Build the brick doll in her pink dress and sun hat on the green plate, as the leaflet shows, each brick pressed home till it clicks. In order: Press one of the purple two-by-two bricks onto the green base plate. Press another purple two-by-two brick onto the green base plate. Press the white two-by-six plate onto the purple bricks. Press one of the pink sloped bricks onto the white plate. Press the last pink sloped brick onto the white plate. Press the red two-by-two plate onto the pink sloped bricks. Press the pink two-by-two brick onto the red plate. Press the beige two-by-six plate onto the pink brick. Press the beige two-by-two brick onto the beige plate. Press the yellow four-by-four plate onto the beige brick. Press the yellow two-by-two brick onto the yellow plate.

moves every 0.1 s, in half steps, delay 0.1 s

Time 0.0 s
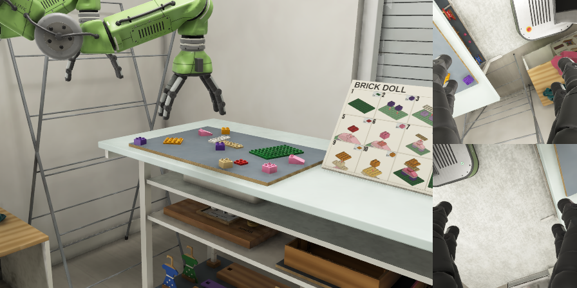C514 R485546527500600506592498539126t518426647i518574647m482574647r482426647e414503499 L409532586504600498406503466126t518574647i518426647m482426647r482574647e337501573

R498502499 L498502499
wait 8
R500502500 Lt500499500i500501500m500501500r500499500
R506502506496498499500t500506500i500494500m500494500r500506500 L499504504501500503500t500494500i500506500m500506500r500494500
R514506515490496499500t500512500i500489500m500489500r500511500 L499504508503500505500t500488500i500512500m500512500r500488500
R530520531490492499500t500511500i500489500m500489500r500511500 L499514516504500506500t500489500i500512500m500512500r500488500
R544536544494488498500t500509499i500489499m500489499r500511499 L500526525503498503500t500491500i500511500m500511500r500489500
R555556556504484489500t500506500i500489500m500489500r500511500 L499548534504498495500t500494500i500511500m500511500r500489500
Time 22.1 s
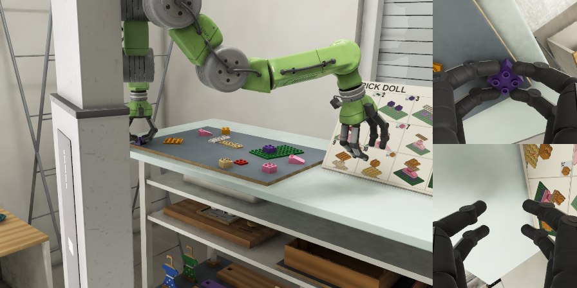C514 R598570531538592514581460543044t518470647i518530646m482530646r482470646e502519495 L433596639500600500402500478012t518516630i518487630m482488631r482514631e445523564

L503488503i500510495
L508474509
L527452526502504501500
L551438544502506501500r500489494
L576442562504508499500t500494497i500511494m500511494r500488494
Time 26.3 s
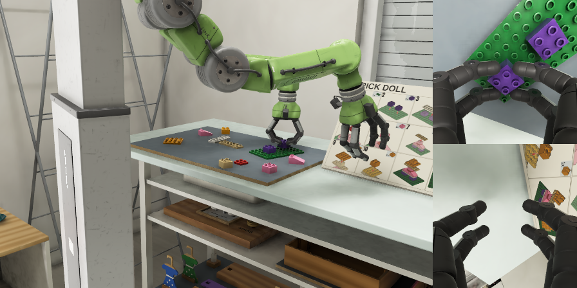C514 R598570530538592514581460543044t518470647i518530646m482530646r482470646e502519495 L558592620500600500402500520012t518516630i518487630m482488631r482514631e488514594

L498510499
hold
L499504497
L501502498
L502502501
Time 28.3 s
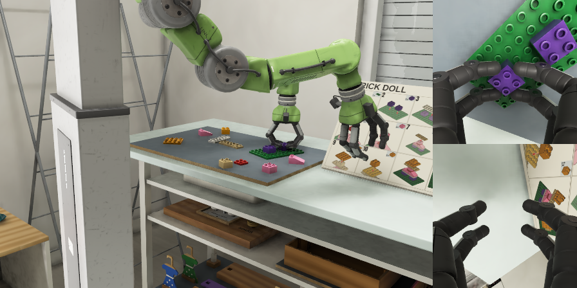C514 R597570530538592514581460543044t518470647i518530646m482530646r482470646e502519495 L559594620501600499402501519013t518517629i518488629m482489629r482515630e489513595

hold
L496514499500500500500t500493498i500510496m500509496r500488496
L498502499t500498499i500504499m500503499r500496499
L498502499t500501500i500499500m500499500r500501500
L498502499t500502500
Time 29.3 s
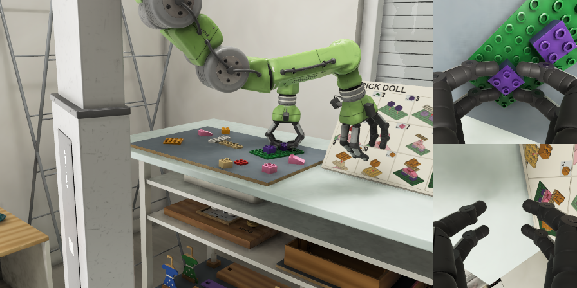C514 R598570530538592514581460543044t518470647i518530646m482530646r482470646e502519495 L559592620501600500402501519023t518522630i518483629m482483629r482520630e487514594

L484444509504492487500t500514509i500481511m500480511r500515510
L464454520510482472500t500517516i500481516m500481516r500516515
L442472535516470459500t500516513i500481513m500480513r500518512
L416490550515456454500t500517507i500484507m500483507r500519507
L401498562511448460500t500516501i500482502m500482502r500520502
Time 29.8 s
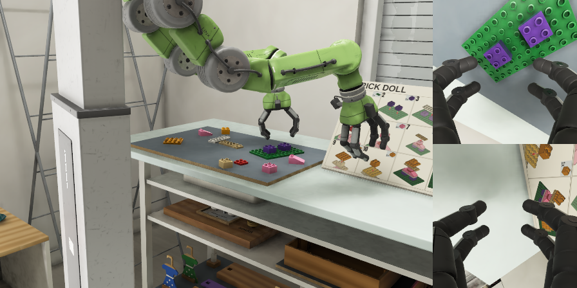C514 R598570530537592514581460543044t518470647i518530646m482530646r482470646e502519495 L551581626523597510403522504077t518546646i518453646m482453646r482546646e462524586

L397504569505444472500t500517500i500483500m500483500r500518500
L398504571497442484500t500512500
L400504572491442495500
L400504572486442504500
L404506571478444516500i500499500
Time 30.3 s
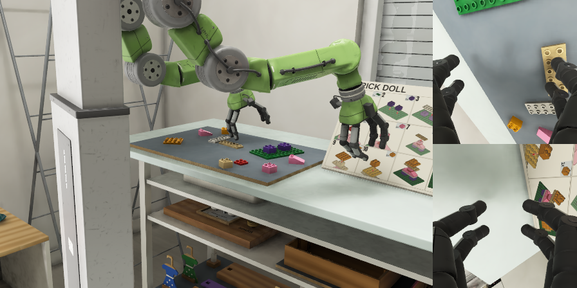C514 R598570531538592514581460543044t518470647i518530646m482530646r482470646e502519495 L525581644530592523417537458115t518566647i518435646m482434647r482566646e447527580

L409510569468446525500
L428520558464456532500
L448532542465468530500
L471530524476482521500
L486522510488492511500
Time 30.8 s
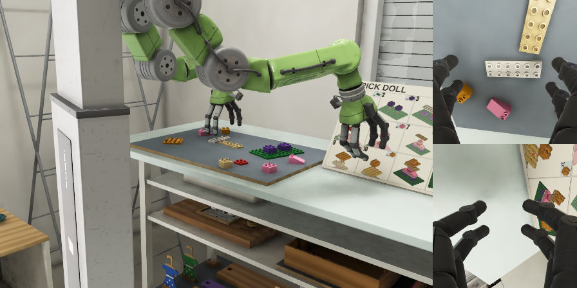C514 R598570531538592514581460543044t518470647i518530646m482530646r482470646e502519495 L506586658503600503436504423116t518566647i518434646m482434647r482566646e457524596

L496512501
hold
hold
L499502497
L500506500
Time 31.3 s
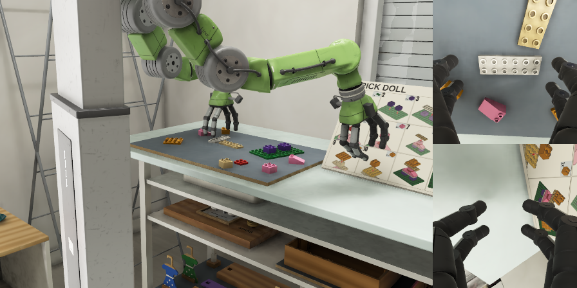C514 R598570530538592514581460543044t518470647i518530646m482530646r482470646e502519495 L505588658501600500437500422116t518566647i518434646m482434647r482566646e458523597

L500520500
L499532497499498502500
L499534497
L500524500
L504514506
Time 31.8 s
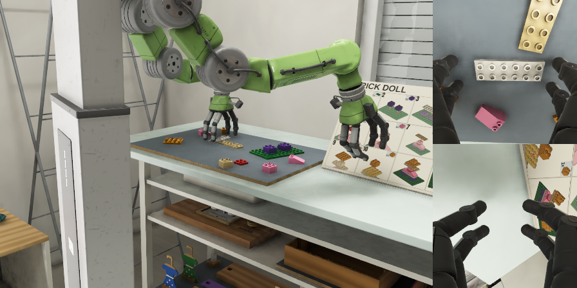C514 R598570531538592514581460543044t518470647i518530646m482530646r482470646e502519495 L505593658499600500438499422116t518566647i518434646m482434647r482566646e458524598

L509506511
L511502512
L506502508
L501494503
L499484497
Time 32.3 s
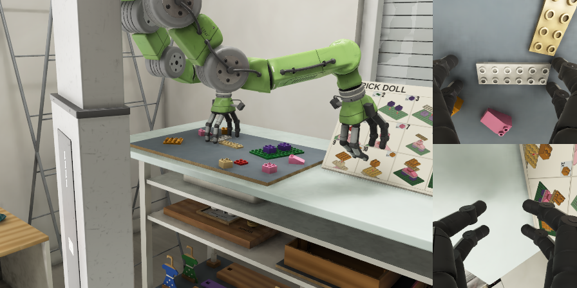C514 R598570531538592514581460543044t518470647i518530646m482530646r482470646e502519495 L507594661500600500438499422116t518566647i518434646m482434647r482566646e460523600

L497474497
L499472497
L498482499500508500500
L501494498500516500500
L500500500500532500500
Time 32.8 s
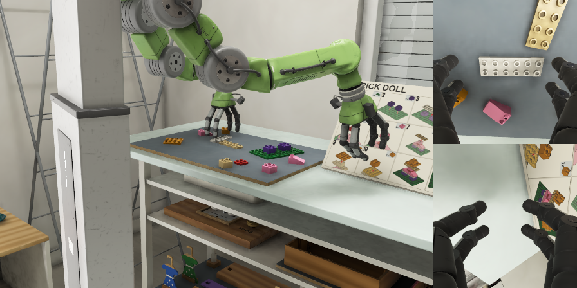C514 R598570531538592514581460543044t518470647i518530646m482530646r482470646e502519495 L506589660500600500435500424116t518566647i518434646m482434647r482566646e460523599

L500500500500548500500
L500502500500560500500
L500500500500568500500
L500500500500572500500
L500500500500572500500
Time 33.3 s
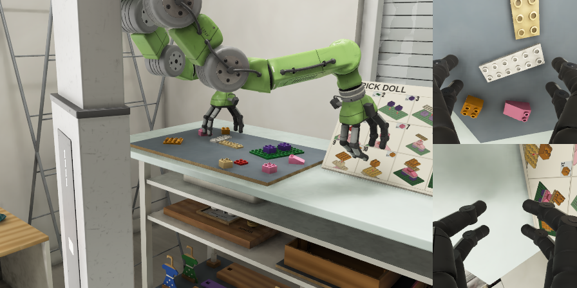C514 R598570531538592514581460543044t518470647i518530646m482530646r482470646e502519495 L507588661500600500405500470116t518566647i518434646m482434647r482566646e460522599

L500502500500572500500
L500500500500572500500
L500500500500572500500
L500500500500572500500
L500500500500566500500
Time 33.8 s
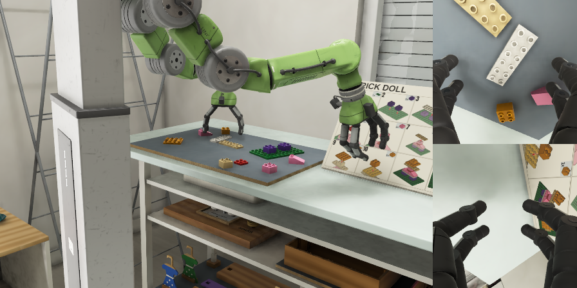C514 R598570531538592514581460543044t518470647i518530646m482530646r482470646e502519495 L507588661500600500404500528116t518566647i518434646m482434647r482566646e460521600

L499500502500556500500
L500502500500540500500
L500502500500526500500
hold
hold
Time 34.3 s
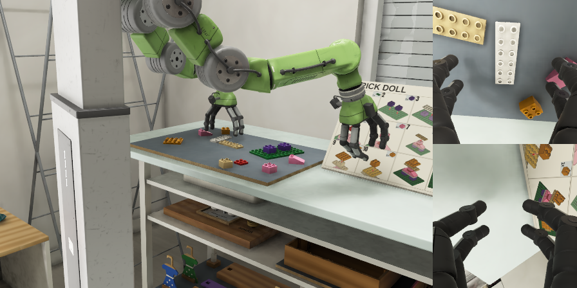C514 R598570531538592514581460543044t518470647i518530646m482530646r482470646e502519495 L507588661500600500422500562116t518566647i518434646m482434647r482566646e460520600

hold
Lt500494500i500506500m500506500r500493500
L498504499t500488500i500512500m500511500r500488500
Lt500488500i500513500m500512500r500487500
L498506499t500492500i500512500m500512500r500487500
L500506500t500496500i500513500m500512500r500487499
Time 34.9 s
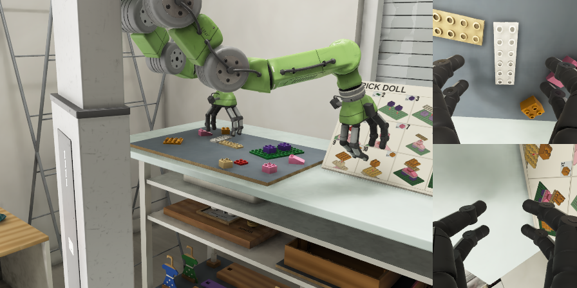C514 R598570531538592514581460543044t518470647i518530646m482530646r482470646e502519495 L507589661500600500422500562091t518554647i518447646m482446647r482553646e460521600

L498506499t500496500i500513495m500512497r500487495
L499506497t500495500i500512491m500512492r500487490
L499506497t500493500i500513485m500513487r500487486
L500506500t500491496i500511488m500512487r500489489
L500506500t500490492i500504493m500504493r500497493
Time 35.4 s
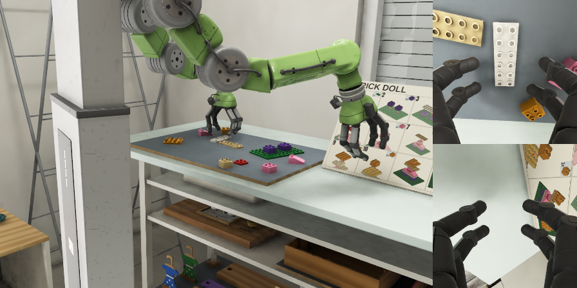C514 R598570531538592514581460543044t518470647i518530646m482530646r482470646e502519495 L507590661500600500422500562061t518545646i518468633m482467635r482532633e460521600

L498506499t500491489i500503498m500503496r500497498
L499506497t500488487m500502498
L498506499t500491496i500504499m500502499r500496499
L498506499t500497502i500509497m500507497r500492497
Lt500504502i500500499m500501500r500501500
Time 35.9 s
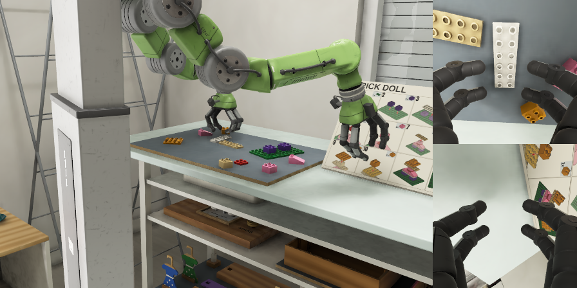C514 R598570531538592514581460543044t518470647i518530646m482530646r482470646e502519495 L507591661500600500422500562041t518530635i518473630m482471630r482527630e460521600

L499506497t500500496i500498501r500502501
L499516497t500497494
L501526498t500498498i500502500m500503500r500498500
L500532500t500497499i500508497m500508497r500492497
L500530500t500499499i500499500m500499500r500501500
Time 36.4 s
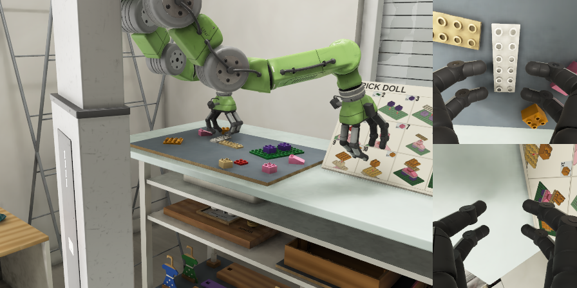C514 R598570531538592514581460543044t518470647i518530646m482530646r482470646e502519495 L507595661500600500422500562040t518530632i518474630m482474630r482526630e461521601

L498524499
L498514499
hold
hold
Lt500497500i500502500m500502500r500498500
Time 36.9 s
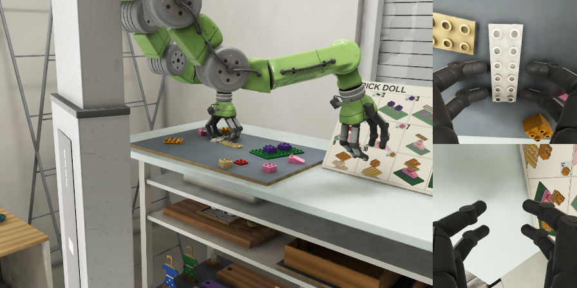C514 R598570531538592514581460543044t518470647i518530646m482530646r482470646e502519495 L507598661500600500422500562041t518529630i518472630m482472630r482528630e461522601

Lt500495500i500505500m500504500r500495500
Lt500495500
Li500505500m500504500r500496500
Lt500498500i500504500m500504500r500496500
Li500504501m500504501r500496501
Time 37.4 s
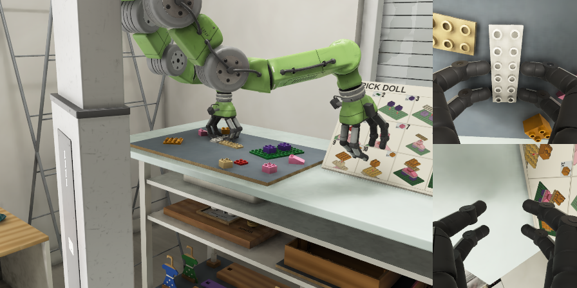C514 R598570531538592514581460543044t518470647i518530646m482530646r482470646e502519495 L507598661500600500422500562031t518524630i518477630m482476630r482524630e461522601

Lt500498501i500501501m500504501r500496501
Lt500501500i500502500m500501500r500498500
Lt500497498i500507497m500506497r500494497
Lt500494496i500512494m500511494r500489494
L500502500t500493496i500512494m500512494r500488494
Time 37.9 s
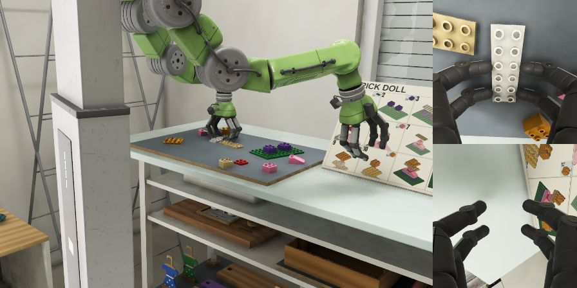C514 R598570531538592514581460543044t518470647i518530646m482530646r482470646e502519495 L507598661500600500422500562026t518522630i518480630m482479630r482521630e461522601

L500490500
L501474496503500497500t500494498m500510496
L511450485515502488500
L525432468526506479500
L548434446534512469500
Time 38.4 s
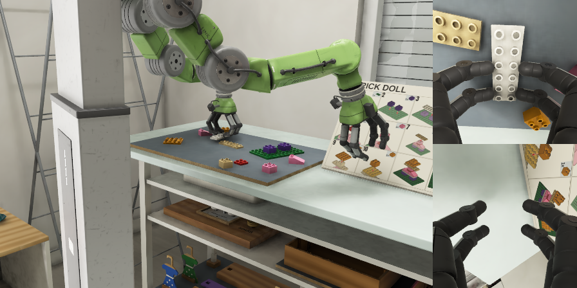C514 R598570531538592514581460543044t518470647i518530646m482530646r482470646e502519495 L509591660505600506422500563026t518522630i518480630m482480630r482521630e456523593

L567450427535516463500
L584472414525518468500
L593490411511520479500
L599500411499522489500
L602504410492522499500
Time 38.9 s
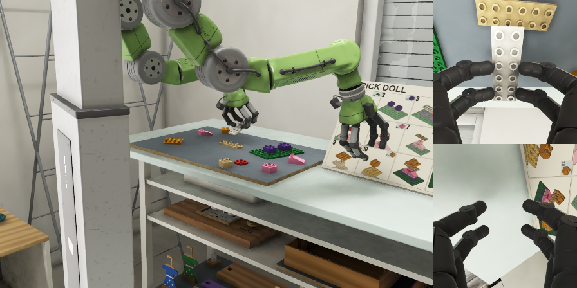C514 R598570530538592514581460543044t518470647i518530646m482530646r482470646e502519495 L532581638531592523434503575026t518522630i518480630m482480630r482521630e449526581

L601506414484520516500
L593510417478520533500
L579520434475516542500
L558532452479512544500
L532530473486506529500
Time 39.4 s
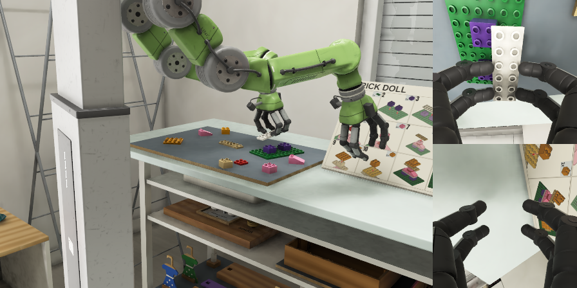C514 R598570531538592514581460543044t518470647i518530646m482530646r482470646e502519495 L553586620506600504445500584026t518522630i518480630m482480630r482521630e477518590

L511520487493502515500
L497512495
L496504499
hold
hold
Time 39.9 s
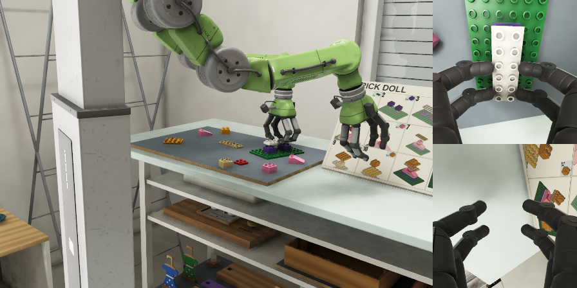C514 R598570530538592514581460543044t518470647i518530646m482530646r482470646e502519495 L554589618500600500446499584026t518522630i518480630m482480630r482521630e483516591

L500506500
L501510498502498501500
L499510497
L498508499
L496506499
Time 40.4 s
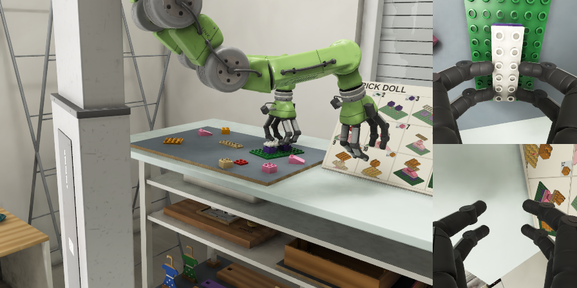C514 R598570531538592514581460543044t518470647i518530646m482530646r482470646e502519495 L554590618499600501445498584026t518522630i518480630m482480630r482521630e483516591

hold
L499504497
L503504499
L502504501
L501504503
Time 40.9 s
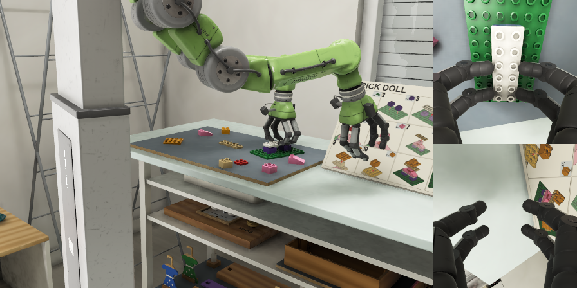C514 R598570531538592514581460543044t518470647i518530646m482530646r482470646e502519495 L555590617499600501445499584026t518522630i518480630m482480630r482521630e483516591

L497504503
L495504503
hold
L496504499
L496506499
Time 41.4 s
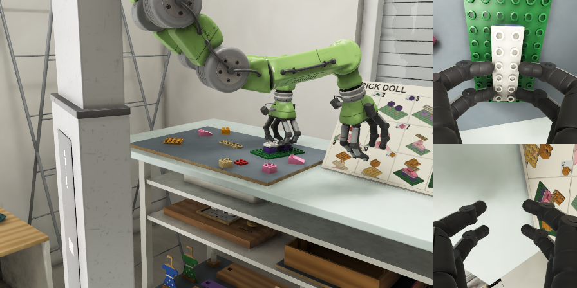C514 R598570530538592514581460543044t518470647i518530646m482530646r482470646e502519495 L554590618499600501445499584026t518522630i518480630m482480630r482521630e483516591

L498510499
L498514499
L498518499
L498524499
L498528499i500510497r500487494
L498528499i500510497r500488495
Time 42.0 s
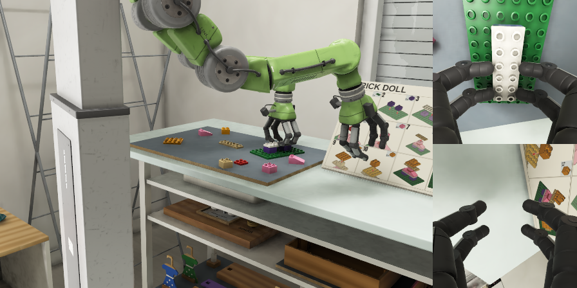C514 R598570530538592514581460543044t518470647i518530646m482530646r482470646e502519495 L555591618500600502445499584026t518522629i518480629m482480629r482522629e484516592

L496530499
hold
hold
hold
L497516501500500500500t500497499i500505498m500505498r500494498
L499504502t500499500i500501500m500501500r500499500
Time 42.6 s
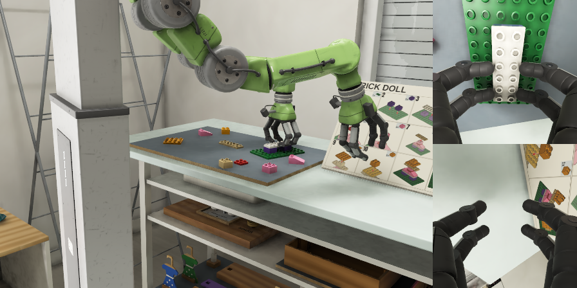C514 R598570530538592514581460543044t518470647i518530646m482530646r482470646e502519495 L555592618500600502445499584026t518523629i518480628m482480629r482522629e484516591

L501502503t500501500i500499500m500499500r500501500
Lt500502500i500498500m500498500r500502500
L498502499t500503500i500497500m500497500r500503500
L496498499t500504500i500497500m500496500r500503500
L499486497501502498500t500505501i500493501m500493501r500506501
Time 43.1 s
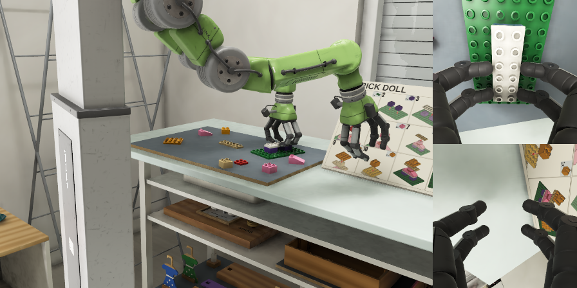C514 R598570531538592514581460543044t518470647i518530646m482530646r482470646e502519495 L555591618500600502445499584032t518525629i518478628m482477629r482524629e483516591

L499476496502504494500i500493501m500493501
L499468483505514479500t500503501i500494502
L503464465512528464500m500497501
L508476439515548463500
L514488420516564472500
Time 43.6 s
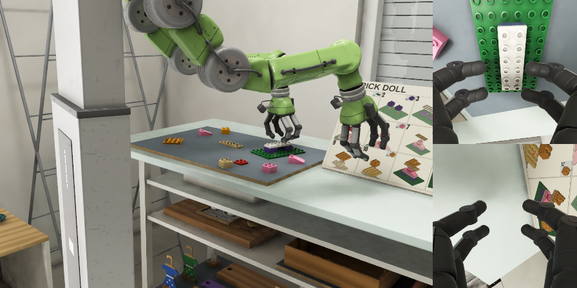C514 R598570531537592514581460543044t518470647i518530646m482530646r482470646e502519495 L556584613518598506458502591043t518530630i518471630m482471630r482529630e470522585

L522502410513574492500i500499500
L527514408511574512500
L526530422503562535500
L520540446497546546500
L513532468497526535500
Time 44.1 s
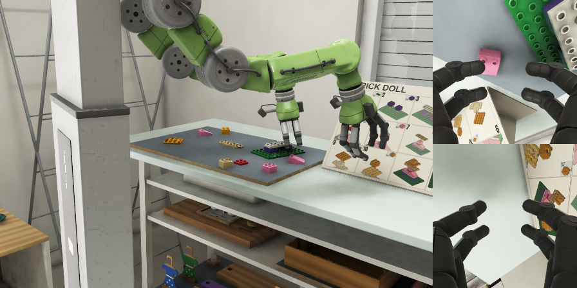C514 R598570531538592514581460543044t518470647i518530646m482530646r482470646e502519495 L562588591508600501520497598044t518530630i518470630m482470630r482529630e481518581

L503522486498512518500
L495512496
hold
hold
hold
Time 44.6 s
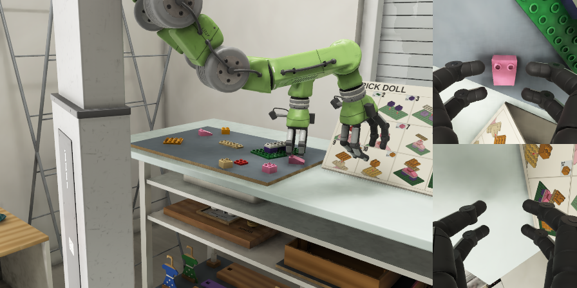C514 R598570530538592514581460543044t518470647i518530646m482530646r482470646e502519495 L562591589500600500525500597044t518530630i518470630m482470630r482529630e487515581

L503514499
L505524497
L503530497
L501526498
L498520499
